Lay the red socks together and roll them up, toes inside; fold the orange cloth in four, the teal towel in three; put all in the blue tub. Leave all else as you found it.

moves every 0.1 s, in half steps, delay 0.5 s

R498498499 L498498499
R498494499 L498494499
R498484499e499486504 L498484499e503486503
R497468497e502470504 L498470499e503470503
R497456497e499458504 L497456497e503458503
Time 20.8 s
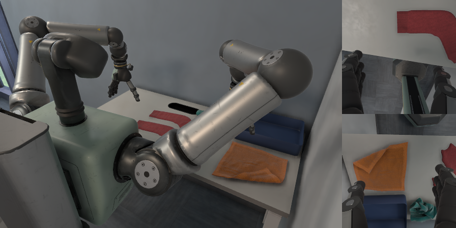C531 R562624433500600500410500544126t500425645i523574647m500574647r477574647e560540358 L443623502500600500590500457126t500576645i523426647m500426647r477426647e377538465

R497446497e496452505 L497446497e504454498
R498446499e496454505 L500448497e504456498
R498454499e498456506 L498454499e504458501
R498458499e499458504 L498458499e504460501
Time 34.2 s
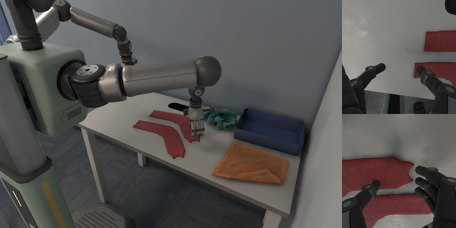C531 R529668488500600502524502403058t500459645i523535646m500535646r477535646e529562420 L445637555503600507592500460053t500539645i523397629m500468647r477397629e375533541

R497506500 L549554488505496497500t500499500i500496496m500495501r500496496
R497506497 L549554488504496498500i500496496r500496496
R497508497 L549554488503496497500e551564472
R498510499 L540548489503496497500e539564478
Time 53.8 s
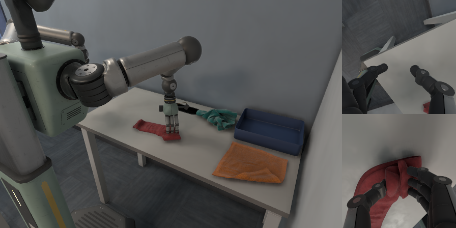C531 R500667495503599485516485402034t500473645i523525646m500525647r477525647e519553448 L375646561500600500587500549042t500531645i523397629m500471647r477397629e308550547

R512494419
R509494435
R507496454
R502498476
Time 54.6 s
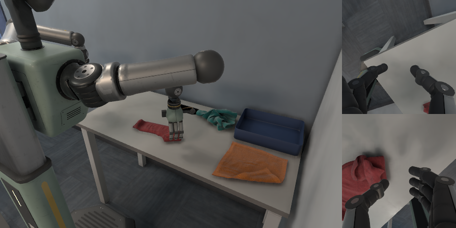C531 R505659469501600498518498402037t500472645i523527646m500527647r477527647e529555409 L375646560500600500587500549042t500531645i523397629m500471647r477397629e308550547

R497510513507496501500
R496522530514496501500e503524500
R493534549520492504500e505540497
R493542559525490505500e504550498
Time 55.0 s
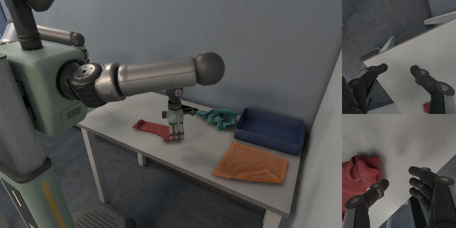C531 R505660468501600498518498402037t500472645i523527646m500527647r477527647e529555408 L375646561500600500587500549042t500531645i523397629m500471647r477397629e308550547

R495538547520494504500e503536500
R497534532516496503500e502522501
R497530516
R499530504
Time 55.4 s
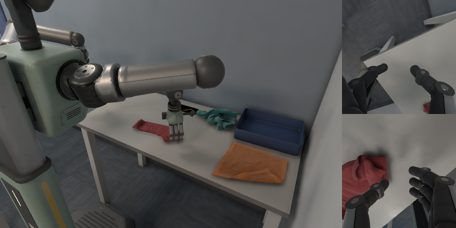C531 R504665477498600509523509403038t500472645i523527646m500527647r477527647e529560408 L375646561500600500587500549042t500531645i523397629m500471647r477397629e308550547

R498518499
hold
hold
R498500499t500499500
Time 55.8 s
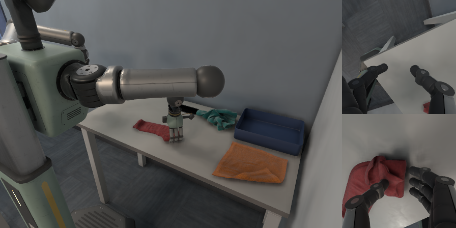C531 R503673483496598518525518405038t500472645i523527646m500527647r477527647e530566408 L375646560500600500587500549042t500531645i523397629m500471647r477397629e308550547

Rt500502500i500499500m500498500r500498500
Rt500505500i500495500m500495500r500495500
R499500502m500495500
R497500503t500505500i500495500m500495500r500495500
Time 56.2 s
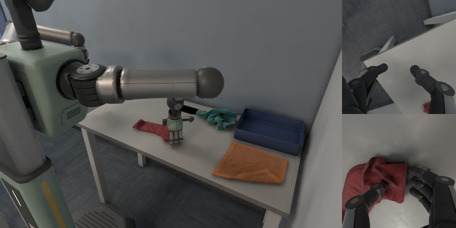C531 R503674483496598518525519405037t500472645i523527646m500527647r477527647e530567409 L375646561500600500587500549042t500531645i523397629m500471647r477397629e308550547

R496502505t500505500i500495500m500495500r500495500
R498502506497500500500t500505500i500495500m500495500r500495500
R498502506t500505500i500495500m500495500r500495500
R498502506t500505500i500495500m500494500r500495500
R496504505498500499500t500505500i500495500m500494500r500495500
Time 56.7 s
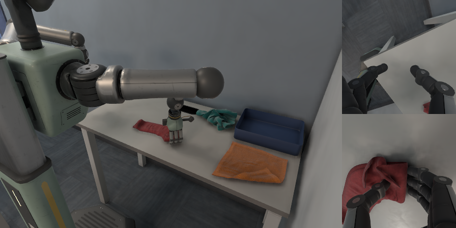C531 R503675484496598518525519405028t500476645i523522646m500522647r477522647e530567409 L375646561500600500587500549042t500531645i523397629m500471647r477397629e308550547

R496504505t500505500i500495500m500494500r500495500
R497504503t500505500i500495500m500493499r500495500
R499504502t500504500i500495500m500493499r500494500
R499504502t500499500i500495500m500493499r500494500
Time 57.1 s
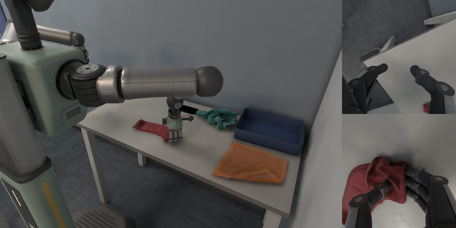C531 R502675485496598517525518405019t500481645i523517647m500517647r477517647e530567412 L375646561500600500587500549042t500531645i523397629m500471647r477397629e308550547

Rt500499500i500494500m500498499r500493499
Ri500494500m500498499r500493499
Ri500494499r500493499
Ri500493499r500493499
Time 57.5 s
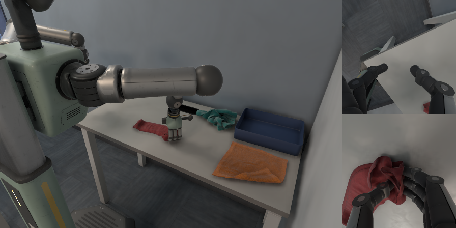C531 R502675486496598517525518405012t500484645i523512647m500514648r477512647e530567413 L375646561500600500587500549042t500531645i523397629m500471647r477397629e308550547

Ri500493499r500493499
Rt500506498i500496498m500495498r500496498
Rt500513495i500494496m500492497r500494496
Rt500518493i500492495m500489496r500491495
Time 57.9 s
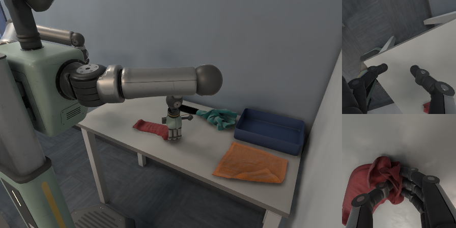C531 R502675486496598517525518405013t500482645i523507647m500513647r477507647e530567414 L375646561500600500587500549042t500531645i523397629m500471647r477397629e308550547

hold
Rr500493497
Ri500495498
R497498497488500498500
R492486501474500494500
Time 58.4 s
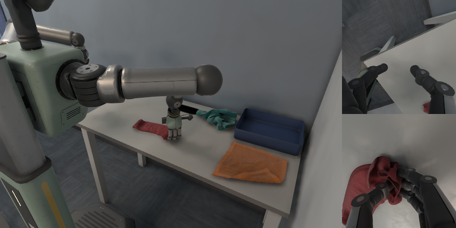C531 R502675487496598517525518405009t500485644i523501645m500511647r477503646e530567414 L375646561500600500587500549042t500531645i523397629m500471647r477397629e308550547

R482470509461498491500t500514494
R478456518449496487500
R474454528446488481500e432448677
R474462541452474479500e402438683
R478472549458464479500e378442671
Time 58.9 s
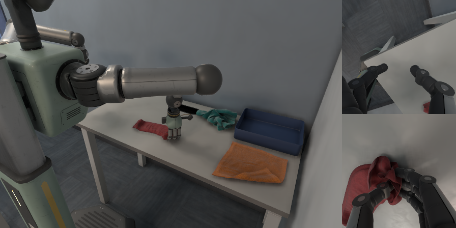C531 R501674487497599512525512404008t500486644i523500645m500511647r477502646e529565421 L375646560500600500587500549042t500531645i523397629m500471647r477397629e308550547

R479480550463458482500e366464648
R472492547466456482500i500497499e359490628
R463504542472454480500r500494497e359508606
R458516535478458482500t500512495e373528582
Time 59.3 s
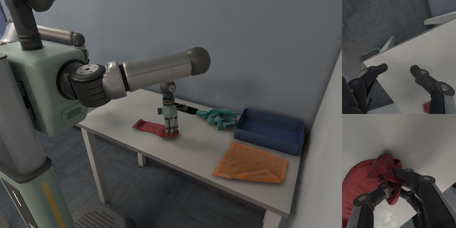C531 R498666491509597478532476408007t500487644i523499644m500511647r477502646e515555455 L376646561500600500587500549042t500531645i523397629m500471647r477397629e308551547

R460524530481464485500e391542561
R465532523488476490500
R475536518494488495500
R485528511503496503500t500509496i500500499m500491497r500496498
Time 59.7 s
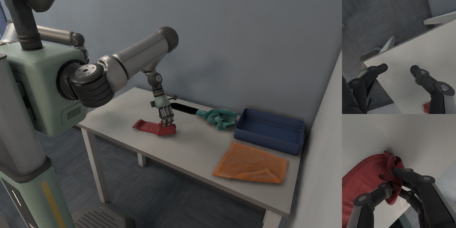C531 R492663502536584459553445435006t500488643i523498644m500511647r477502646e485551482 L375646561500600500587500549042t500531645i523397629m500471647r477397629e308550547

R492512504510500510500t500500499i500510501m500500498r500506500
R496498502513500516500t500490501i500520502m500509499r500516501
R496494502514500517500t500487502i500517502m500511500r500520501
R496494502516500518500t500486502i500519502m500511500r500519501
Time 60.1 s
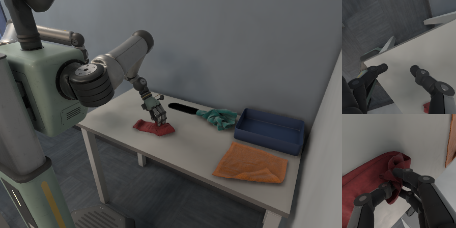C531 R484670508551576459559435452005t500488643i523498644m500512647r477502645e467560492 L375646561500600500587500549042t500531645i523397629m500471647r477397629e308550547

R496494502516500518500t500492501i500511501r500510500
R496494502516500518500m500502500
R493494502516500518500t500499500
R496494502516500518500e559498463
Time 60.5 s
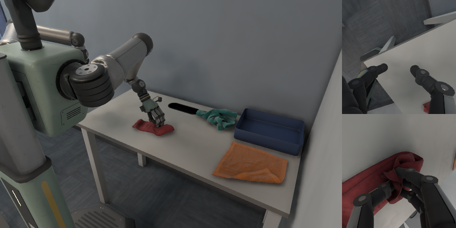C531 R483671510544582464564443448014t500484644i523510645m500516646r477511646e474556489 L375646561500600500587500549042t500531645i523397629m500471647r477397629e308550547

R496494502514500517500
R499490502514500517500t500497500i500503500m500503500r500503500
R499476502518500520500
R506462492521502525500i500503500
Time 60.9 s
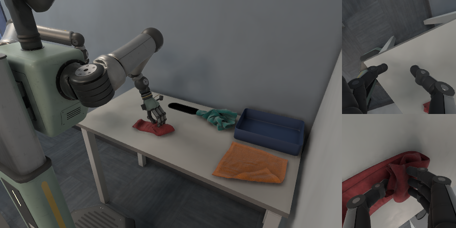C531 R481670511531592475571460442032t500474645i523523647m500524647r477524646e486551482 L375646561500600500587500549042t500531645i523397629m500471647r477397629e308550547

R518452478526506529500
R535458464522510523500e592500384
R554476446510516513500e574518397
R564490438502520504500e550514417
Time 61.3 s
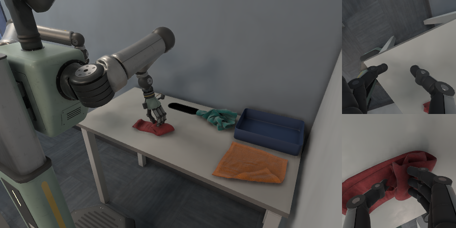C531 R480668512518597486575477438035t500473645i523525647m500526647r477526646e498549473 L375646561500600500587500549042t500531645i523397629m500471647r477397629e308550547

R565492437500520500500e542520421
R556492445498516499500e534522430
R541494456500512500500
R526496472500508500500
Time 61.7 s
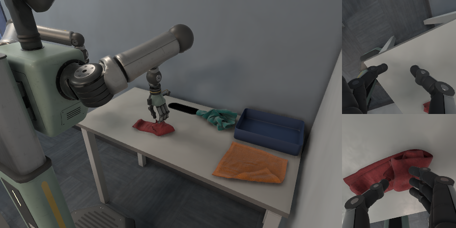C531 R485660507502600499574498432038t500472645i523527647m500527647r477527646e516547451 L375646560500600500587500549042t500531645i523397629m500471647r477397629e308550547

hold
hold
hold
hold
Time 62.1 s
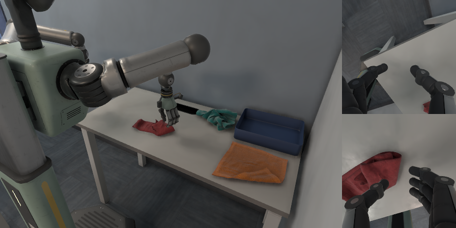C531 R499659494501600499563499423038t500472645i523527647m500527647r477527646e524551435 L375646561500600500587500549042t500531645i523397629m500471647r477397629e308550547

R500498497
R503498497
hold
hold
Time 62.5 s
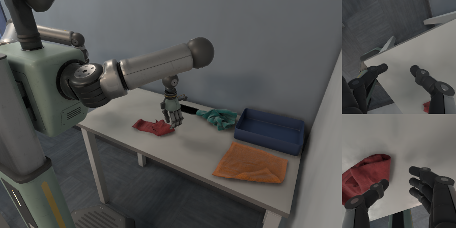C531 R500659493501600499562498422038t500472645i523527647m500527647r477527646e524551433 L375646561500600500587500549042t500531645i523397629m500471647r477397629e308550547

hold
R494512508508494506500
R488526518514486514500
R484540523520480519500
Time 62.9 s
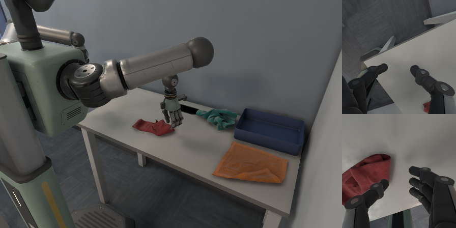C531 R501659493501600499562498422038t500472645i523527647m500527647r477527646e524551433 L375646561500600500587500549042t500531645i523397629m500471647r477397629e308550547

R483546527525480520500
R486544520520484516500
R491534511512490510500
R493530505
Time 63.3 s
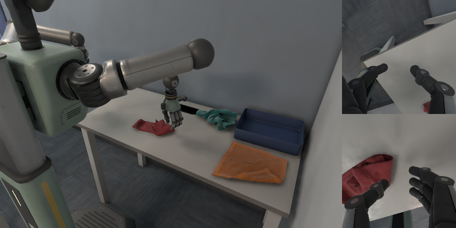C531 R499661495496600504566505425038t500472645i523527647m500527647r477527646e525553431 L375646561500600500587500549042t500531645i523397629m500471647r477397629e308550547

R499526502
R498516499502500501500
hold
hold
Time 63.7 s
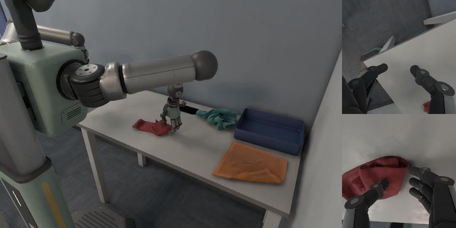C531 R496671499483597515573522435038t500472645i523527647m500527647r477527646e527561427 L375646561500600500587500549042t500531645i523397629m500471647r477397629e308550547

hold
hold
R497500500t500501500i500499500m500499500
Rt500504500i500495500m500496500r500496500
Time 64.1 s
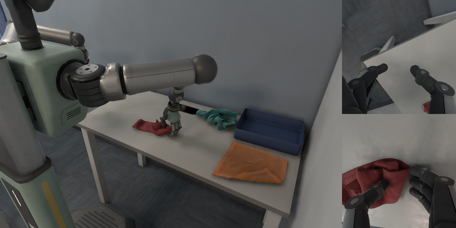C531 R496674500482597516572524435038t500472645i523527647m500527647r477527646e528563427 L375646561500600500587500549042t500531645i523397629m500471647r477397629e308550547

R496500502498500499500t500505500m500495500
R495500503t500505500i500494500m500495500r500496500
R495500503t500505500i500494500m500495500r500496500
R495502503t500505500i500494500m500495500r500496500
R495502503500500497500t500505500i500494500m500495500r500496500
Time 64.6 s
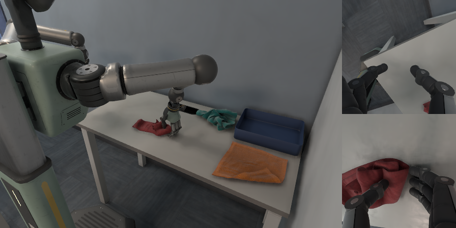C531 R496674500482597516572524435037t500472645i523527647m500527647r477527646e527563428 L375646561500600500587500549042t500531645i523397629m500471647r477397629e308550547

R493502502t500505500i500494500m500495500r500496500
R493500502t500505500i500494500m500495500r500496500
R495502503t500505500i500494499m500495500r500496500
R496502502t500505500i500493499m500495500r500496500
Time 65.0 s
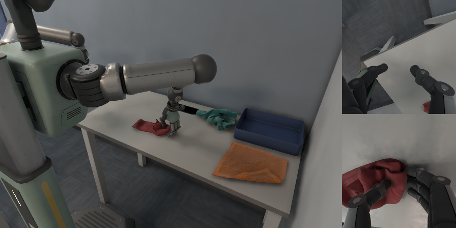C531 R495675501483597516573523435026t500477645i523520647m500521647r477522646e527563429 L375646561500600500587500549042t500531645i523397629m500471647r477397629e308550547

Rt500505500i500493499m500494500r500496500
Rt500505500m500494500r500495500
Rt500501499i500494499m500493499r500495500
Rt500500499i500494499m500493499r500495500
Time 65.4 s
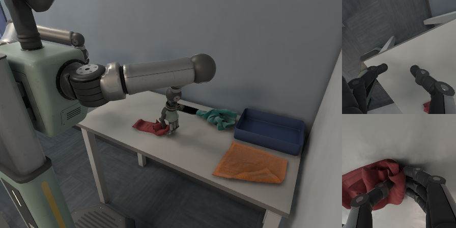C531 R494675502484597516573522435016t500482645i523514647m500516647r477517646e527564431 L375646561500600500587500549042t500531645i523397629m500471647r477397629e308550547

Ri500494499m500492499r500495500
Ri500494500m500493499r500495500
Rt500501500i500494500m500492499r500495500
Ri500493500m500492499r500495500
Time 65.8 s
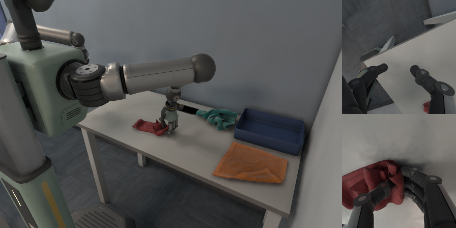C531 R493675502484597516573523435010t500485646i523510647m500512648r477513647e527563431 L375646561500600500587500549042t500531645i523397629m500471647r477397629e308550547

Ri500494499r500494500
Rr500494499
R498502499t500509497i500494497m500493497r500497498
Rt500516494i500491495m500490495r500495497
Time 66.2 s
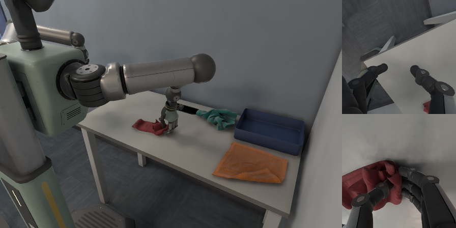C531 R493675502484597516573523435008t500481646i523506648m500507648r477507647e527564431 L375646561500600500587500549042t500531645i523397629m500471647r477397629e308550547

R494496501492500494500t500521491i500488494m500488494r500493496
R489484501481500482500t500520492r500494497
R482468503471498469500
R475456508462498458500i500491496e426448644
